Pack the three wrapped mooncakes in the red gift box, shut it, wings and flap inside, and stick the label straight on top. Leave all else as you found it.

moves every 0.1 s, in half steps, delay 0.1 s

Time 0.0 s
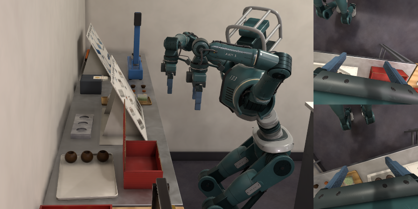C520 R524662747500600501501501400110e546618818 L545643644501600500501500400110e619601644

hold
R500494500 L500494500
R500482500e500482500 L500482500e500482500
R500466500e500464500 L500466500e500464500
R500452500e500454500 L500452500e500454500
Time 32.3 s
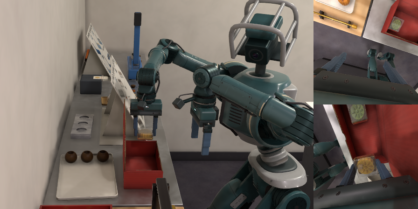C520 R499665611500600501400500491056e516604684 L541644553500600500482500598110e601607511

R496536396
R498564416
R498584452
R499586482
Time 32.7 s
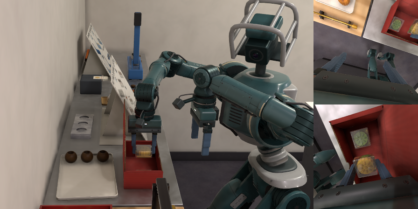C520 R499674594500600500400500491056e518610668 L541644553500600500482500598110e601607511

R498566500
R498544502500500500512
R500520500
hold
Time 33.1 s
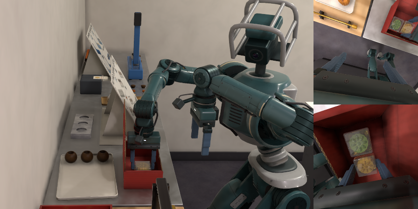C520 R498687593500600500400500491068e517618665 L541644553500600500482500598110e601607511

R500500500
R500494500
R500464500e506476502
R502428504500502500507e510456506
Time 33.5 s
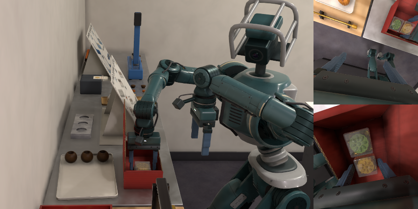C520 R499684593500600500400500491068e517616665 L541644553500600500482500598110e601607511

R507400518500506502500
R518396537500510502500
R535414568500520502500
R548440592500528502500
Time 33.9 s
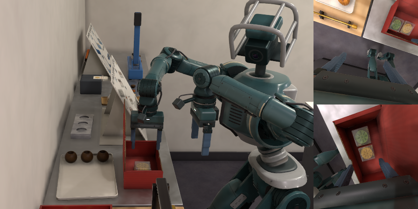C520 R502664601498600500400498499075e518603675 L541644553500600500482500598110e601607511

R553456606500532502500
R555460608500532504500
R553464610500532504500e525450611
R547468614500532502500e533458612
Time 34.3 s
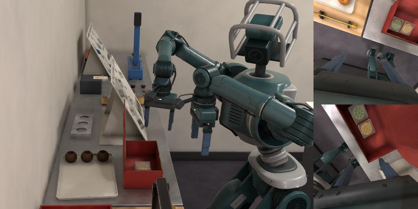C520 R513656623495600499403495522075e521592698 L541644553500600500482500598110e601607511

R527476621500532502500
R505486626500530502500
R488496630500528502500
R480502629500528502500
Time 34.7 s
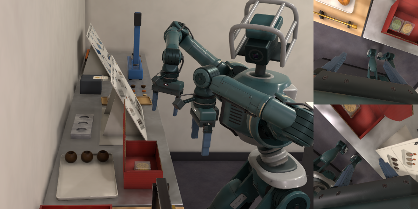C520 R515652649492600500410493542075e528590724 L541644553500600500482500598110e601607511

R476502629500526502500e549530614
R476502631500526502500e557536609
R474502631500526504500
R474502629500528504500
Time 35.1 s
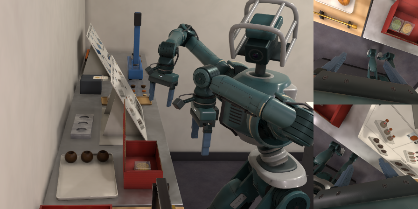C520 R510652675490599500419492559075e540598747 L541644553500600500482500598110e601607511

R476502629500528504500
R476502629500526504500
R476502631500526502500
R474502631498528502500
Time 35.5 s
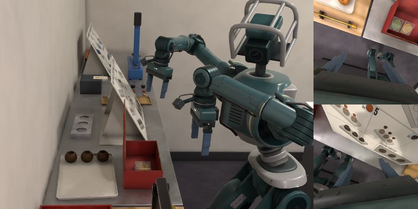C520 R506652698487599500430491571075e550609760 L541644553500600500482500598110e601607511

R474502631498528504500
R476502631500526504500
R476502631500526504500
R476504629498526504500
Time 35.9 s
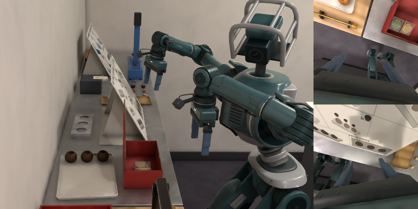C520 R500652728484599501448491585075e564627770 L541644553500600500482500598110e601607511

R476504629498526504500
R476502631498528502500
R474502631498528504500
R474504631498526504500
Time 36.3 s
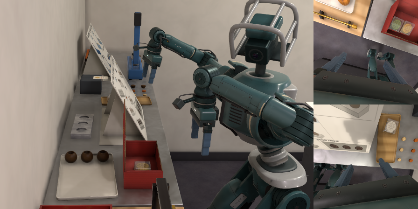C520 R495652755482598500465493593075e569633772 L541644553500600500482500598110e601607511

R465516625498526504500
R451528610498526504500
R425542575498526504500
R400550538498528504500e439450479
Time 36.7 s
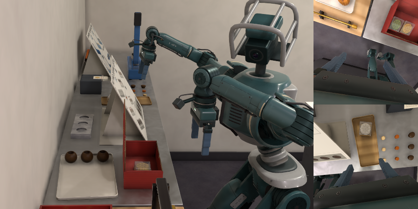C520 R487655775480598500480495598075e569632772 L541644553500600500482500598110e601607511

R384548505498528504500e423440467
R381536485498528506500e406450456
R391528477496526506500e408464448
R409526476496522506500
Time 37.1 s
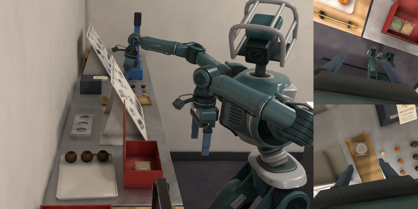C520 R464664774478597501500499600075e553622765 L541644553500600500482500598110e601607511

R444516488500514504500
hold
hold
R500500502
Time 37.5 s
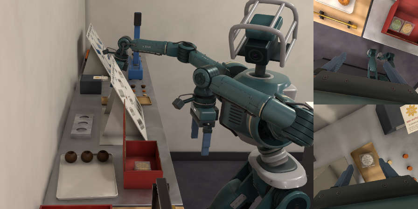C520 R455667772476597502508500600075e542619758 L541644553500600500482500598110e601607511

R500506502
R500528500
R500556500
R500572500
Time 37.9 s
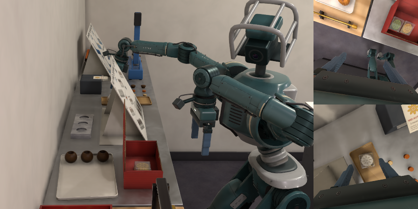C520 R455672772476597502508500600075e542621759 L541644553500600500482500598110e601607511

R500572500500502500500
R500558500
R500544500500500500460
R500524502500500500460
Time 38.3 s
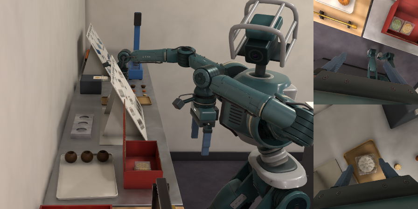C520 R455685772476597502509500600072e542625759 L541644553500600500482500598110e601607511

R500508502500500500460
R500500500500500500460
R500498498500500500490
R500500498500500500490
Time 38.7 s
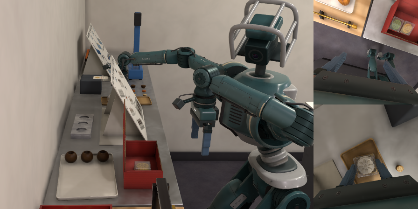C520 R455686772476597502509500600056e542625759 L541644553500600500482500598110e601607511

R500494500500500500490
R500464500
R500428500
R508400500500496500500
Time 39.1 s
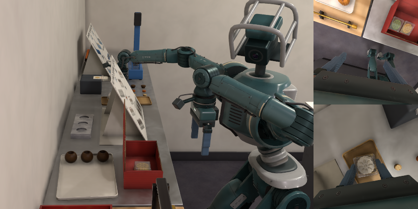C520 R455679772476597502509500600056e542623759 L541644553500600500482500598110e601607511

R520390505500492500500
R546394512500484498500
R569406517502474494500e547482524
R587418520502466494500e557492530
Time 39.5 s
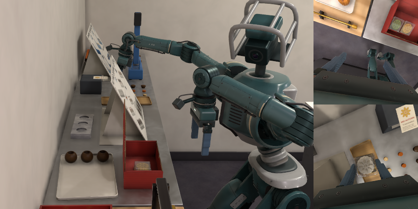C520 R463657774477597500497499600056e549619763 L541644553500600500482500598110e601607511

R593424520502464494500
R598428512502464494500
R594426498502464494500
R577424471500468494500
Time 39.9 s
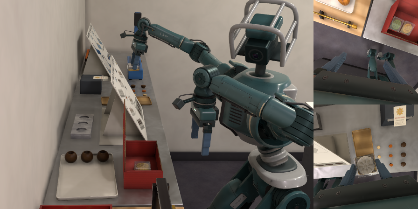C520 R483641777480598497472497596056e560621768 L541644553500600500482500598110e601607511

R557420442500472494500
R521418421500476494500e491454488
R492418412500480496500e477426473
R476416409500482498500e470416463
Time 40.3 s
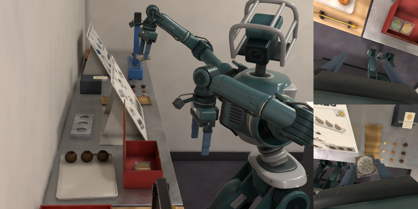C520 R489624763484599494456498590056e560613766 L541644553500600500482500598110e601607511

R474418409500482498500e466418454
R472420409500480498500e462420446
R466430406500482500500e461428440
R454448402500482500500e455440436
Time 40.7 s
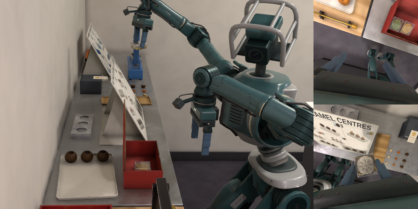C520 R483608744486599492444499583056e552597755 L541644553500600500482500598110e601607511

R444470402500482500500e447454432
R442488409498486500500
R449496426498490500500
R472498457500494500500
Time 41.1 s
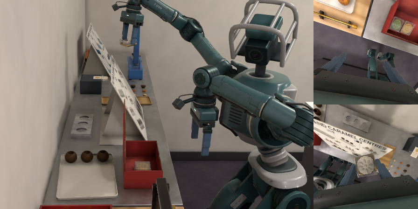C520 R472604725488599491436500577056e541589742 L541644553500600500482500598110e601607511

R491500486
hold
hold
hold
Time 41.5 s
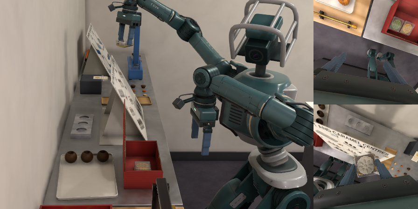C520 R471604723488599491435499576056e540589740 L541644553500600500482500598110e601607511

hold
B499501499
B496506497
B492514495
B488521492
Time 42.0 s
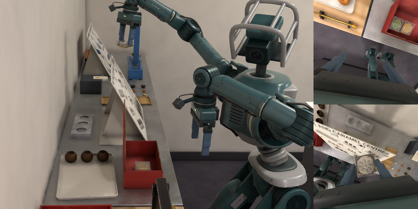C520 R473604722488599491436500577056e543589739 L542644552500600500483500599110e602607509

B485527490
B483531488
B481534487
B480535486
